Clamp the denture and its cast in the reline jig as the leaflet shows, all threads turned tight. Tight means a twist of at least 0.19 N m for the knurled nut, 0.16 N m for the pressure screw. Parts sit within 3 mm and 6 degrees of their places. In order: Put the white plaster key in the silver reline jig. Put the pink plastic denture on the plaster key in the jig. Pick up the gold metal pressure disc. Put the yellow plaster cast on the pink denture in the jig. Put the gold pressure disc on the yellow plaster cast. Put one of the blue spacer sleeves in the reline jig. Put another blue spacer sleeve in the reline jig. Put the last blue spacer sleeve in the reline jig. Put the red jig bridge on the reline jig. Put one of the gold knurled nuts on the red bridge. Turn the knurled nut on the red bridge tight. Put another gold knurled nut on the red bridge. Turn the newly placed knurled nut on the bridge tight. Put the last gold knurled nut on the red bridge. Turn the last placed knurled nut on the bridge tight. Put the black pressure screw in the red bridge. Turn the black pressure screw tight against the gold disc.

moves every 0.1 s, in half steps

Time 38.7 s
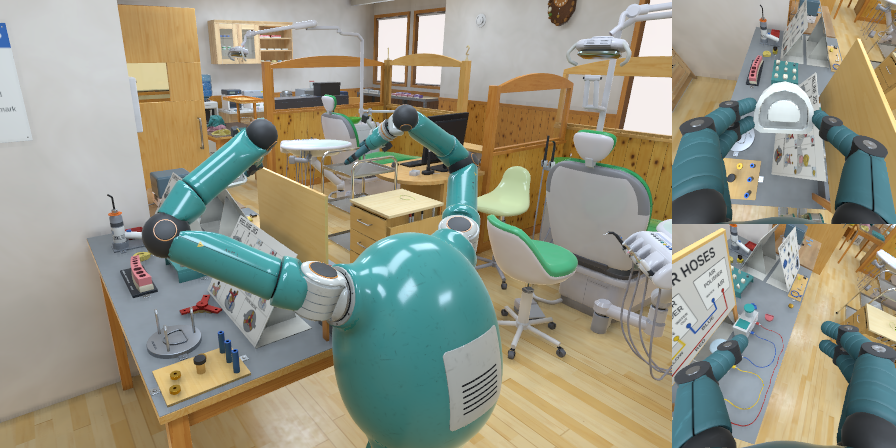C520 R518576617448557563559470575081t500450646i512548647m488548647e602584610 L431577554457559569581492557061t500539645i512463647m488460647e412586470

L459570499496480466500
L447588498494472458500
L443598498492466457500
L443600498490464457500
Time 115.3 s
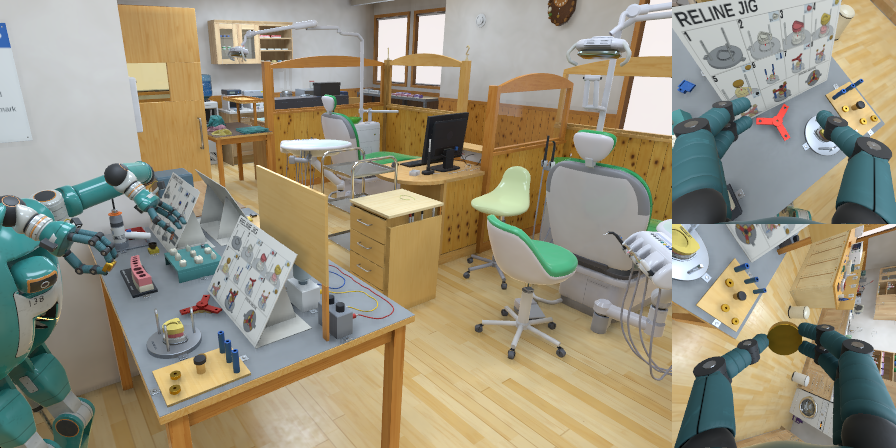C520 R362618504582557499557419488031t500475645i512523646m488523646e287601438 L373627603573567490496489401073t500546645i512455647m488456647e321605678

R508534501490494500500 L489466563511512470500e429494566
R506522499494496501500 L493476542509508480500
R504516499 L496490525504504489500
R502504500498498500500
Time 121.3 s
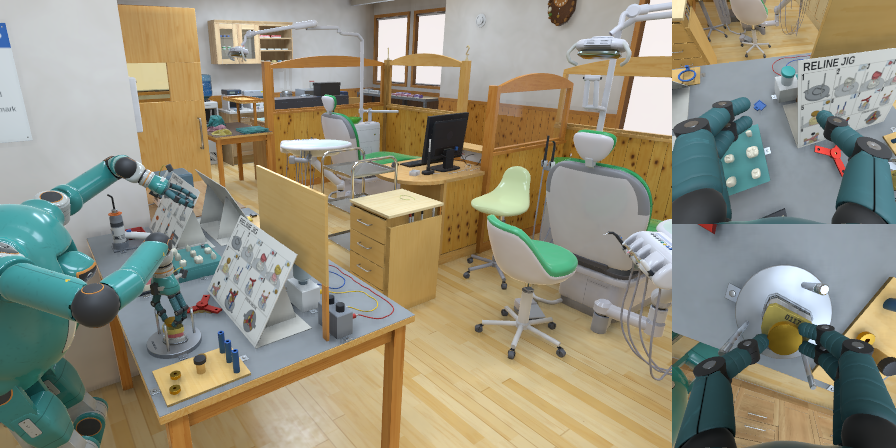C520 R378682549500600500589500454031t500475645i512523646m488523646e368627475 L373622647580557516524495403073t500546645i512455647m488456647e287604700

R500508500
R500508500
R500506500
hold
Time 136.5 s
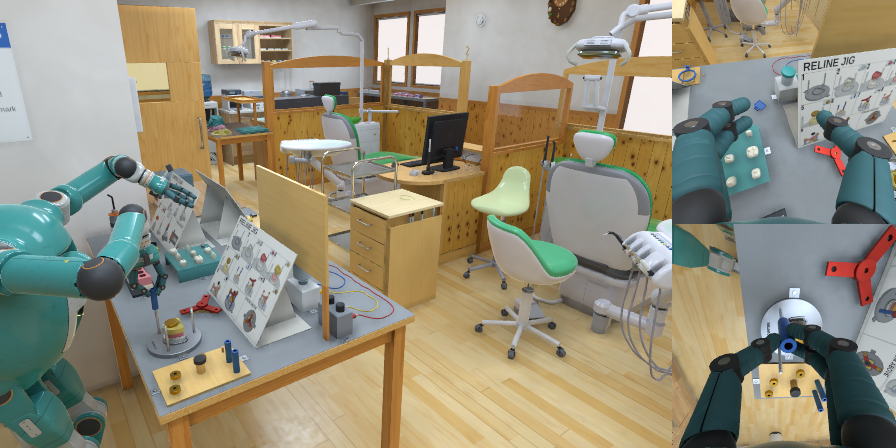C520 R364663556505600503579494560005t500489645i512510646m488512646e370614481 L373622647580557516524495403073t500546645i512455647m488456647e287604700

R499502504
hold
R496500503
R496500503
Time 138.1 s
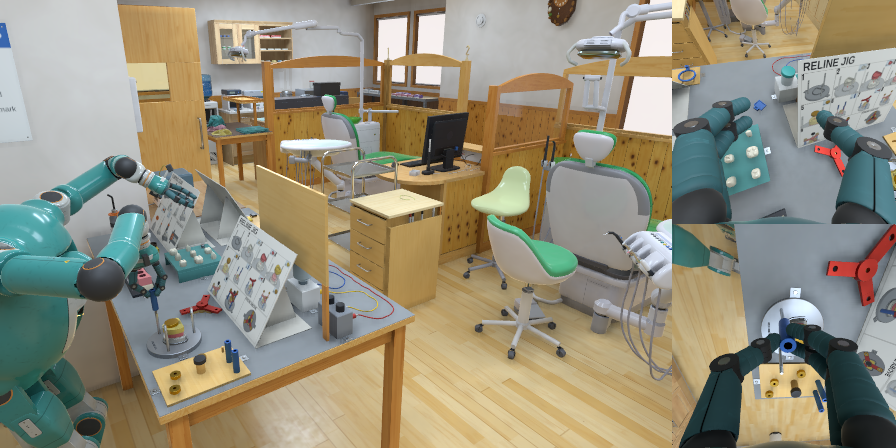C520 R364663556505600503579494561005t500489645i512510646m488512646e370615481 L373622647580557516524495403073t500546645i512455647m488456647e287604700

hold
R498500500
hold
hold
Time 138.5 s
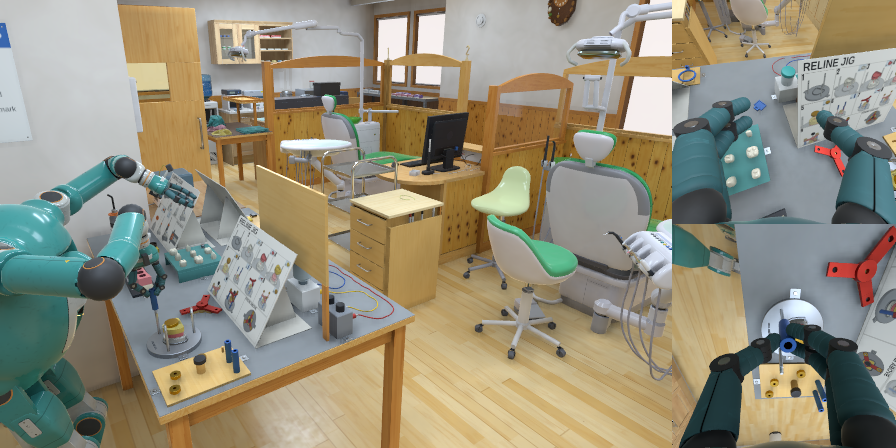C520 R363663556505600503579494561005t500489645i512510646m488512646e370614481 L373622647580557516523495403073t500546645i512455647m488456647e287604700

hold
R500504500
R500506500
R500506500
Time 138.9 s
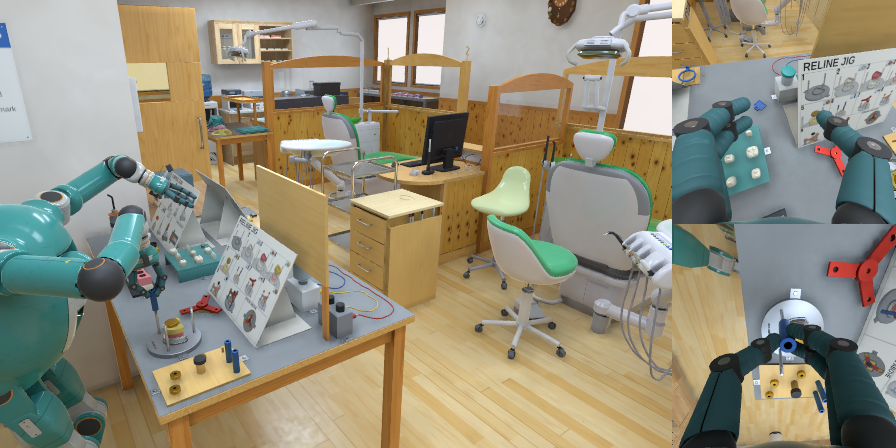C520 R363664556505600503579494560005t500489645i512510646m488512646e370615481 L373622647580557516524495403073t500546645i512455647m488456647e287604700

R500506502
hold
hold
Ri500489496m500487494
hold
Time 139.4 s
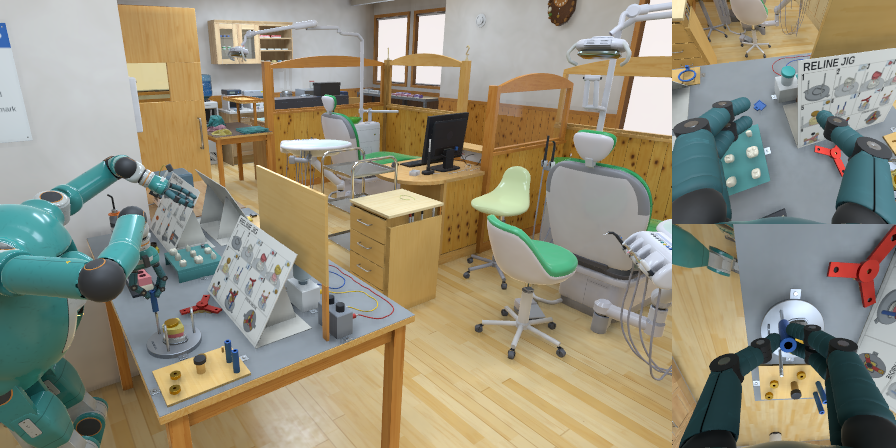C520 R363664556505600503579494560005t500489645i512511646m488512646e370615481 L373622647580557516524495403073t500546645i512455647m488456647e287604700

R500504500
R500518500
R500536500
R500554500
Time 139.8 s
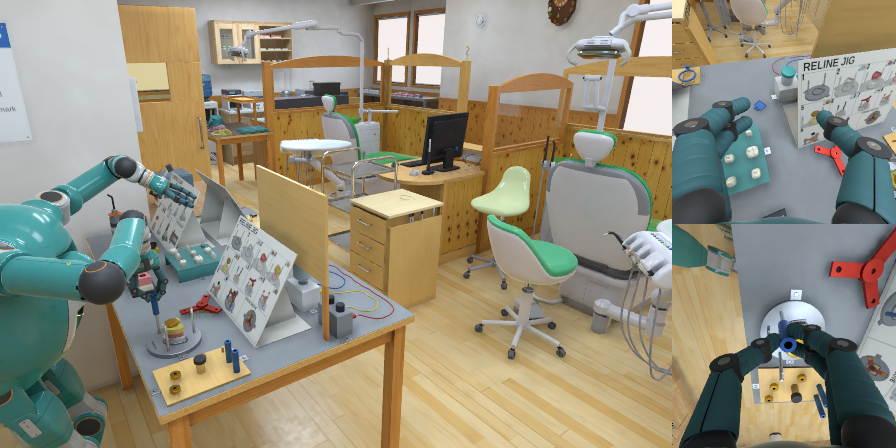C520 R363668556505600503579495560005t500489645i512511647m488512646e370618481 L373622647580557516524495403073t500546645i512455647m488456647e287604700

R500560500502500500500
R498560500
R498552502
R496538503
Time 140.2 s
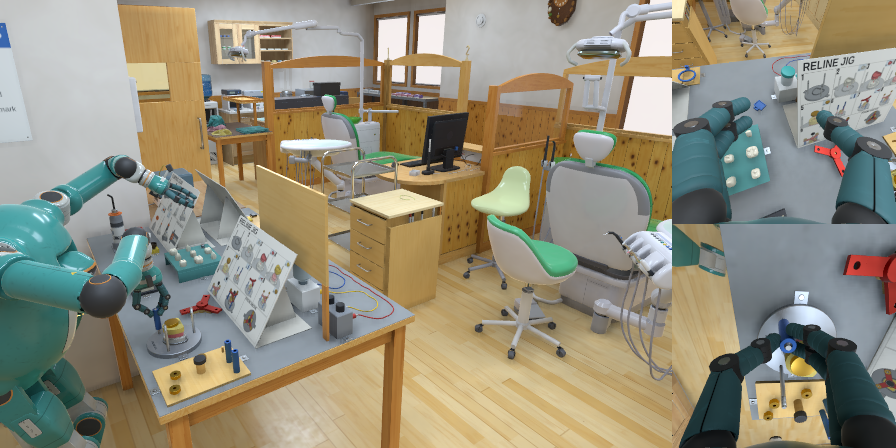C520 R364681556505600503580494560005t500489645i512510647m488512646e370625480 L373622647580557516523495403073t500546645i512455647m488456647e287604700

R497522505
hold
hold
hold
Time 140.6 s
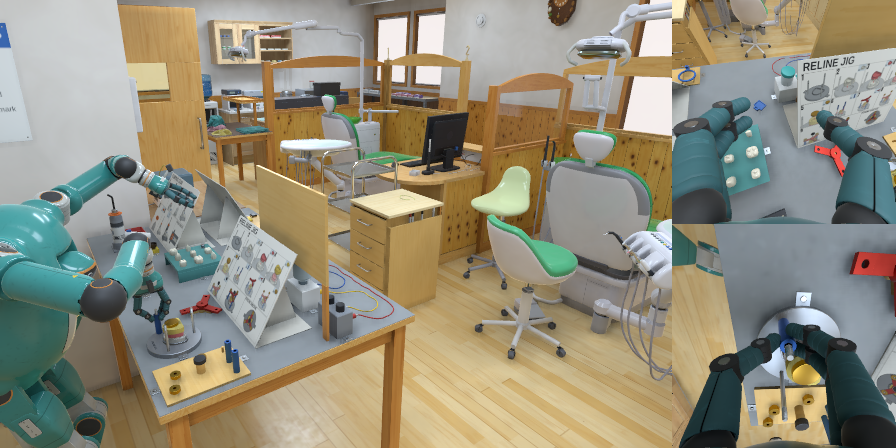C520 R364684556505600503580494560005t500489645i512510647m488512646e370627480 L373622647580557516523495403073t500546645i512455647m488456647e287604700

R500500500500500500500
hold
hold
R498498502
R500500500
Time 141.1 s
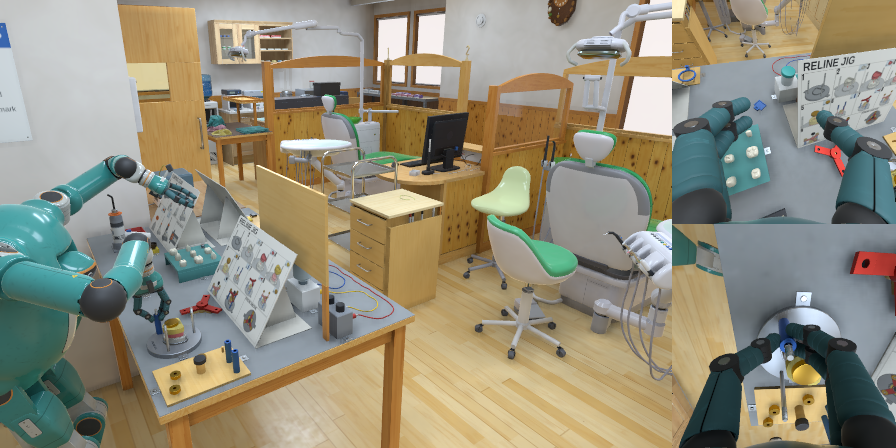C520 R364684556505600503580494560005t500489645i512510647m488512646e370627480 L373622647580557516523495403073t500546645i512455647m488456647e287604700

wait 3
Rt500511495i500491496m500489495
Rt500505498i500496498m500495498
Rt500499500i500501500m500501500
Rt500498500i500502500m500502500
Rt500497500i500503500m500503500
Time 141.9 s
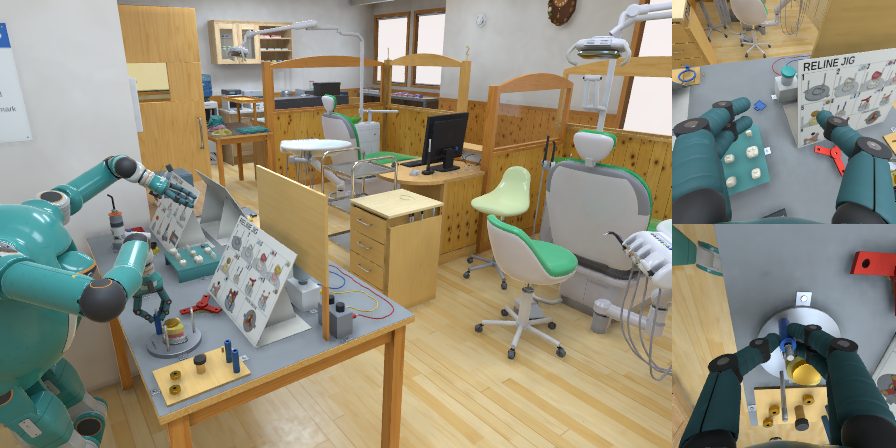C520 R364684556505600503580494560008t500487645i512512647m488514646e370627480 L373622647580557516524495403073t500546645i512455647m488456647e287604700

Rt500496500i500504500m500504500
Rt500493500i500509500m500507500
Ri500507500m500505500
Rm500502500
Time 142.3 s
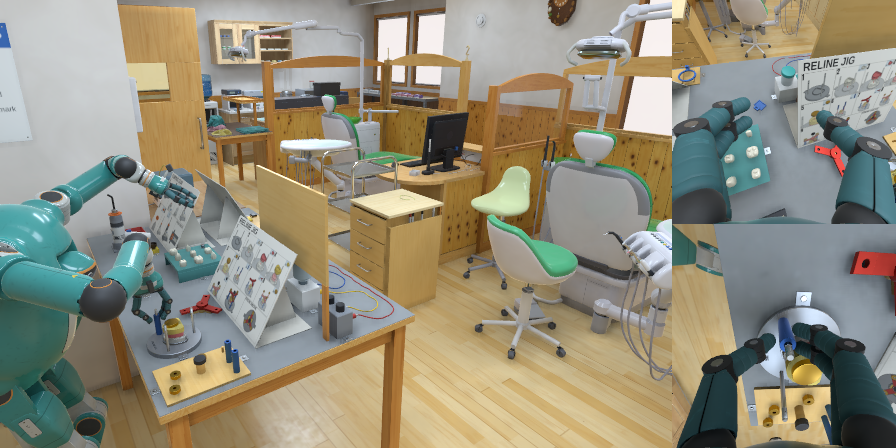C520 R364684556505600503580494560021t500481645i512519647m488520646e370627480 L373622647580557516524495403073t500546645i512455647m488456647e287604700

hold
R500498500
R498480502
R498454502500498500500
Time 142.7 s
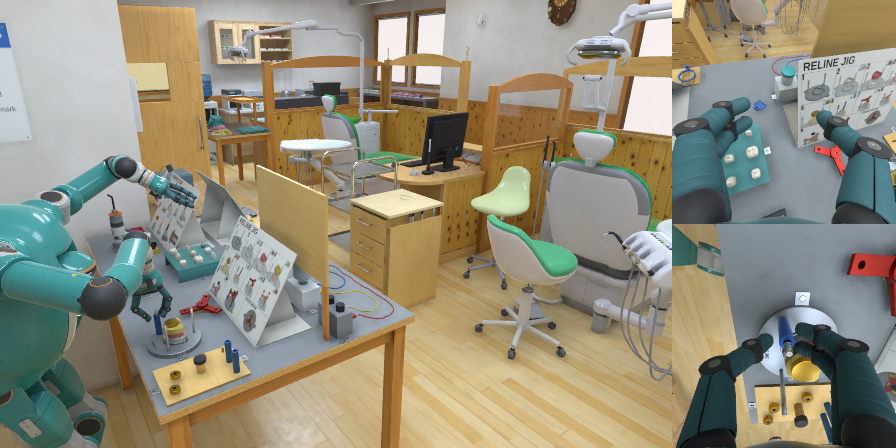C520 R364681556505600503580494560023t500479645i512520647m488520646e370626480 L373622647580557516524495403073t500546645i512455647m488456647e287604700

R508422497500494500500
R524402487498488500500
R555424469496472501500
R587468452494456501500
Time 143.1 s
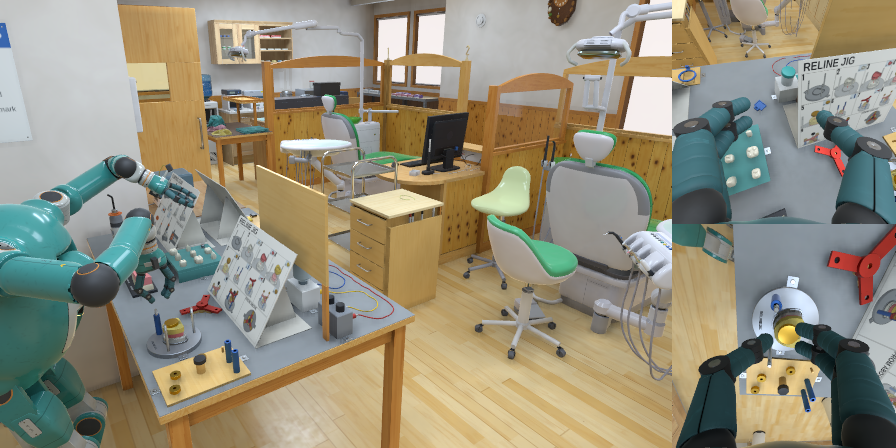C520 R372664552504600503569495572023t500479645i512520647m488520646e369616477 L373622647580557516523495403073t500546645i512455647m488456647e287604700

R603504440494450503500
R607522440496446501500
R609528439496444501500
R607528440494446501500
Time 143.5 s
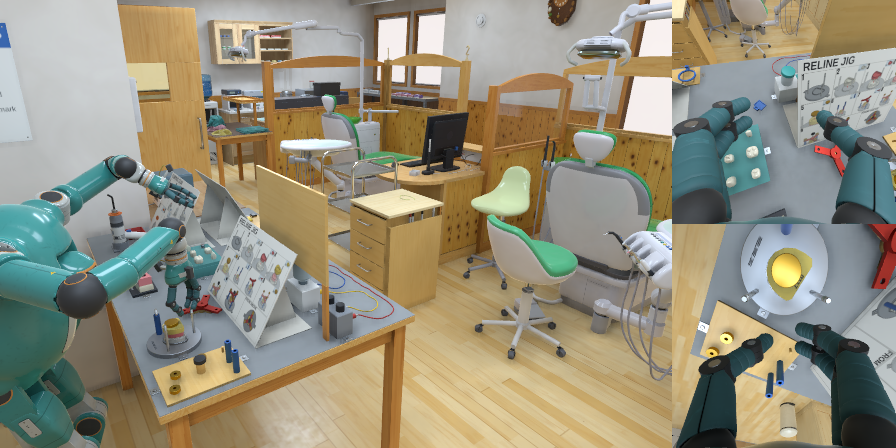C520 R392668540501600503540497591023t500479645i512520647m488520646e365618470 L373622647580557516523495403073t500546645i512455647m488456647e287604700

R609528439494446499500
R607528440496446499500
R594526446496450501500
R578520457496458501500
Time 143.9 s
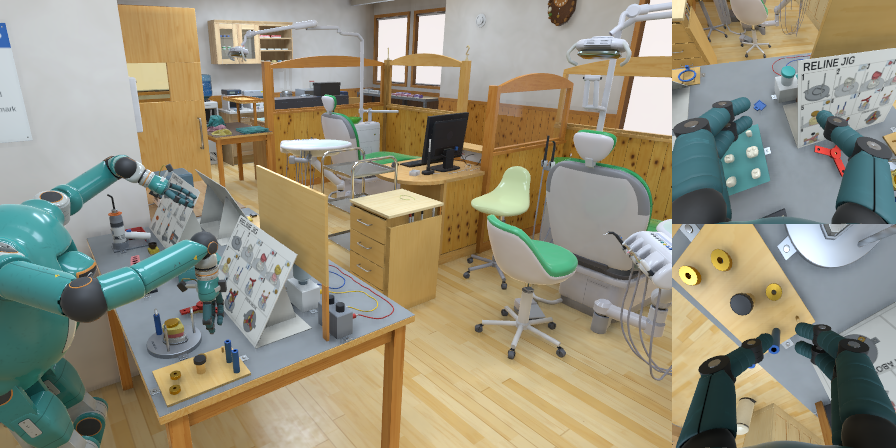C520 R416674526499600501499499600023t500479645i512520647m488520646e366621471 L373622647580557516524495403073t500546645i512455647m488456647e287604700

R558514471498470498500
R537510481498480498500
R519506490
R508502497500496498500
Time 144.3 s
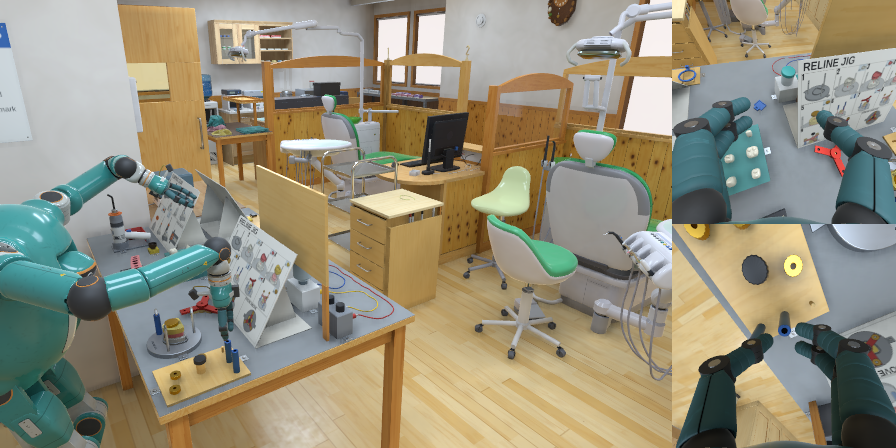C520 R423676522499600500487500599023t500479645i512520647m488520646e367622474 L373622647580557516524495403073t500546645i512455647m488456647e287604700

hold
R498500500500500500500
hold
hold
R502510498t500498500i500502500m500502500
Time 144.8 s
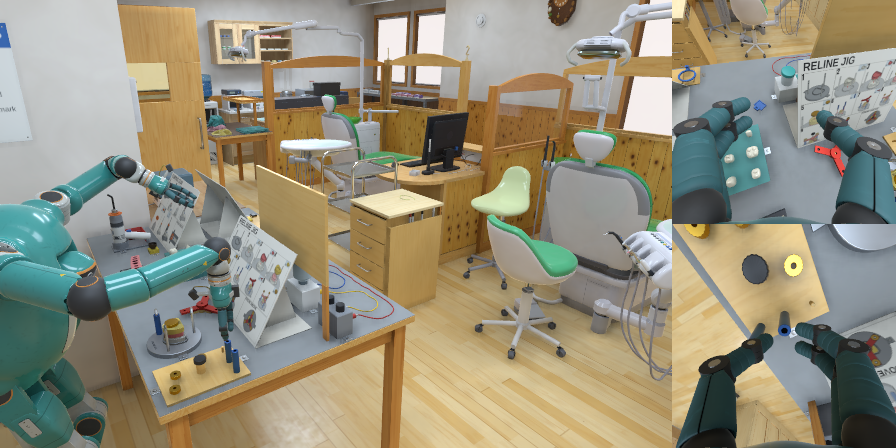C520 R423676522500600500487500599023t500479645i512520647m488520646e367622474 L373622647580557516523495403073t500546645i512455647m488456647e287604700

R502522498
R502536498t500498500
R500538500
R500532500
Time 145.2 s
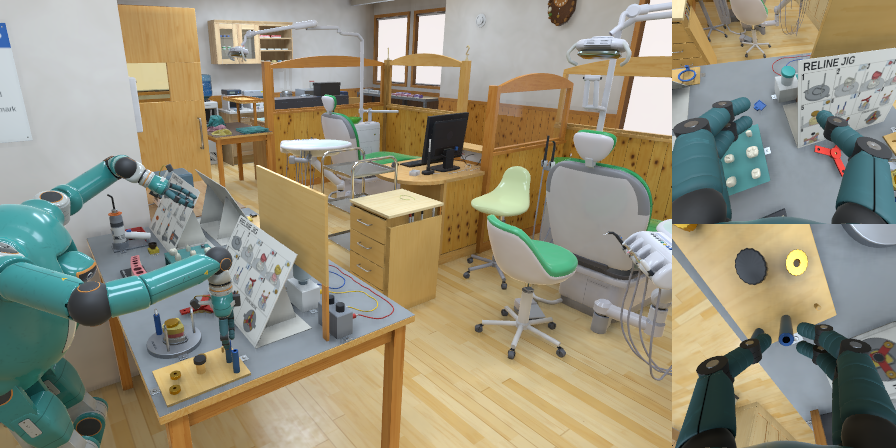C520 R423684522499600500487500599027t500477645i512522647m488522646e367625474 L373622647580557516523495403073t500546645i512455647m488456647e287604700

R500520500e500502498
R500510500
hold
hold
hold
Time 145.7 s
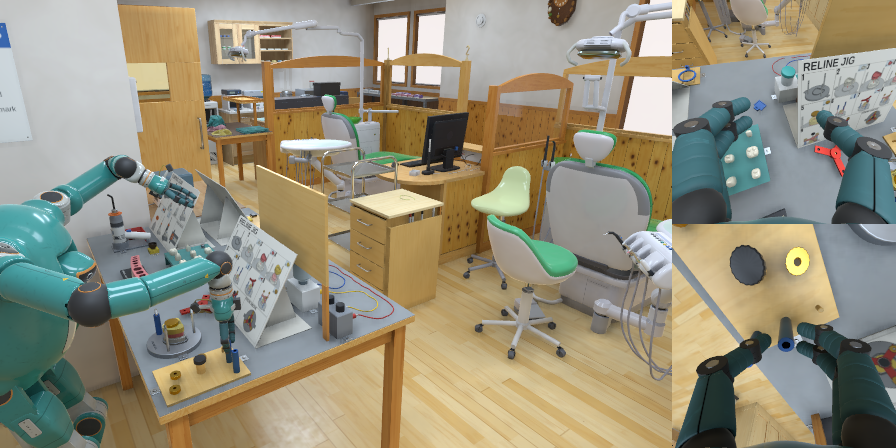C520 R424686522500600500487500599027t500477645i512522647m488522646e367626473 L373622647580557516523495403073t500546645i512455647m488456647e287604700

Rt500504500i500495500m500496500
R502500498
Rt500504500i500494500m500496500
Rt500504500i500494500m500496500
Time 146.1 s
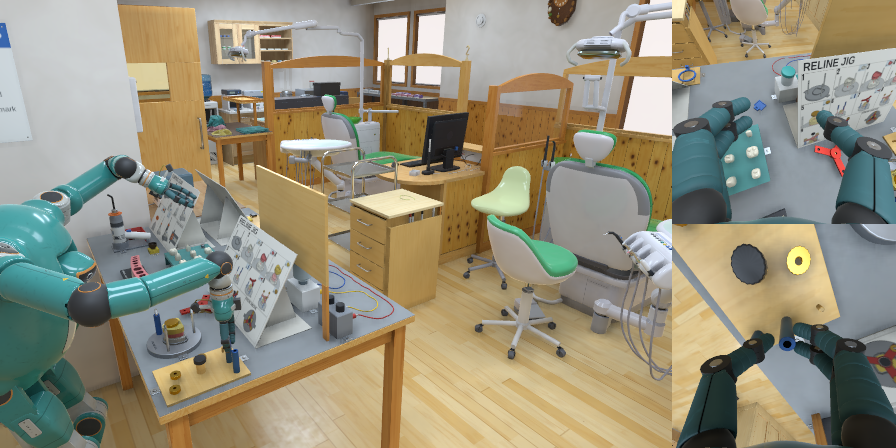C520 R424686521500600500487500599019t500481645i512517647m488518646e367626473 L373622647580557516524495403073t500546645i512455647m488456647e287604700

Rt500504500i500494500m500496500
Rt500504500i500494499m500496500
Rt500504500i500495499m500495500
Rt500504500i500497500m500495500
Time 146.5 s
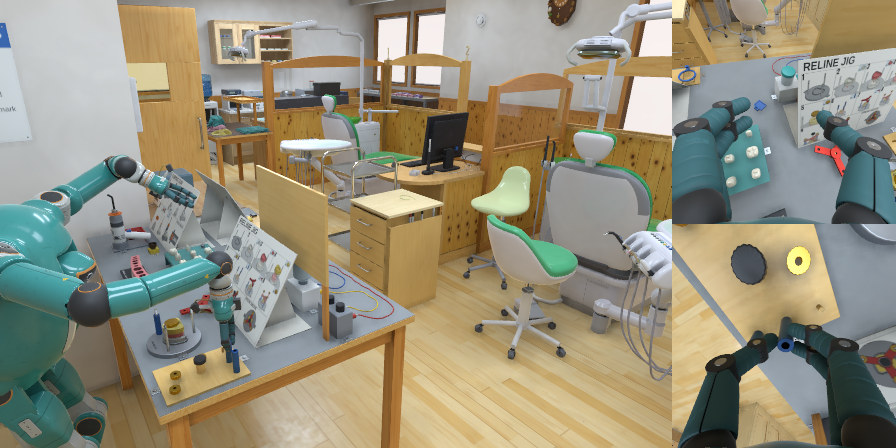C520 R424686521500600500487500599010t500485645i512511646m488514647e367626473 L373622647580557516524495403073t500546645i512455647m488456647e287604700

Rt500502500i500501500m500498500
R500496500t500505498i500496499m500497499
R500482500t500510495i500492496m500493496
R500462500
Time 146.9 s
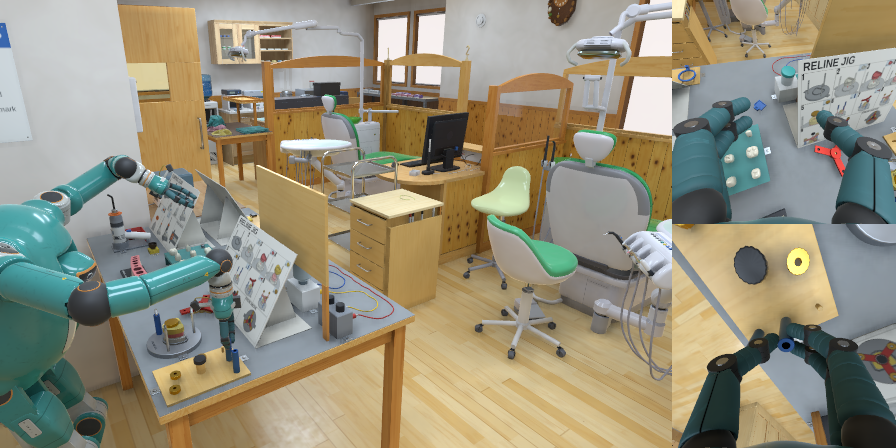C520 R424683522500600500487500599006t500487645i512510646m488512646e367625473 L373622647580557516523495403073t500546645i512455647m488456647e287604700

R498438502i500492497m500492497
R493420507500498500500t500509497
R478412526500492500500
R462418546500486500500i500492497m500492497
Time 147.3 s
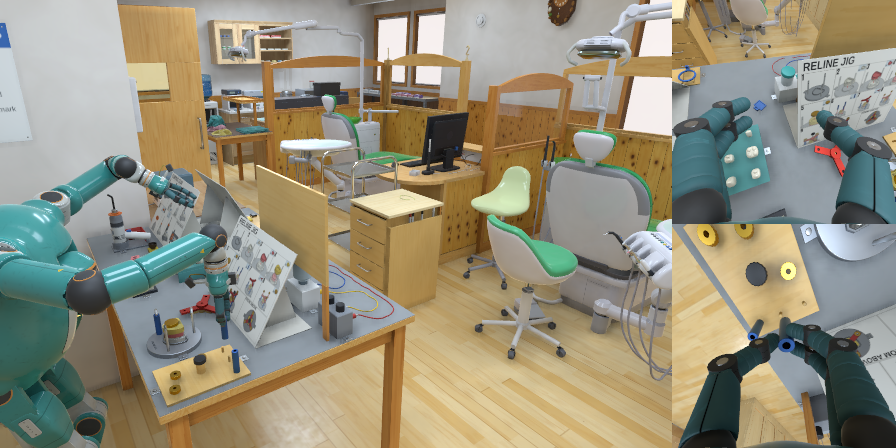C520 R420666525500600500482500598006t500488645i512510646m488512646e367618474 L373622647580557516523495403073t500546645i512455647m488456647e287604700

R446438563502478500500t500510496
R436454575502474502500i500491497m500491497e506478519
R431464580503474504500e509482527
R432464582502474502500t500511495i500490496m500490496e512484532
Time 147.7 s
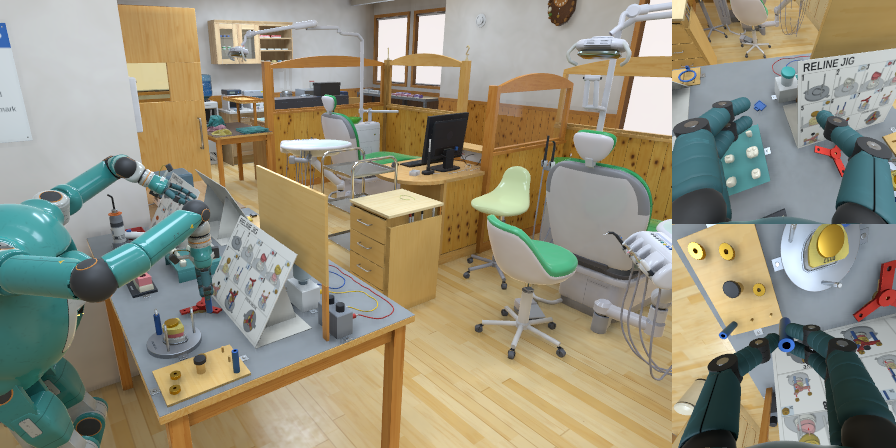C520 R407656542499600502464498593006t500488645i512510646m488512646e368613478 L373622647580557516524495403073t500546645i512455647m488456647e287604700

R432470582502472502500t500512495
R435470577502474502500
R446494563502480502500t500513494i500490495
R461520544502486502500i500489495m500489495
